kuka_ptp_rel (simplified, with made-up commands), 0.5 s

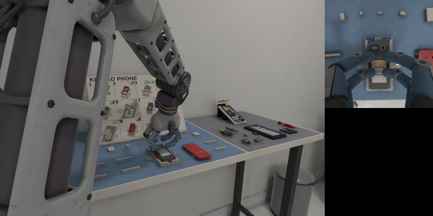R joints -2 13 108 22 45 32, 860 84 40, 26 27 -93, 73 -69 0, 12, tips 18 -14 131, 18 14 130, -18 14 131, -18 -15 131. Torso joints 198. Base. Camera 279 -164 323, 90 37 -23, 38 -92 0

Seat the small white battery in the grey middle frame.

PTP_REL {A1 0.01, A2 -0.11, A3 -0.25, A4 -0.13, A5 0.34, A6 0.18}
GRIP(27.4)
SET_thumb({thumb_x 0.0, thumb_y -9.4, thumb_z 0.0})
SET_index({index_x 0.0, index_y 7.9, index_z 0.1})
SET_middle({middle_x 0.0, middle_y 8.4, middle_z -0.4})
SET_ring({ring_x 0.0, ring_y -7.7, ring_z -1.2})
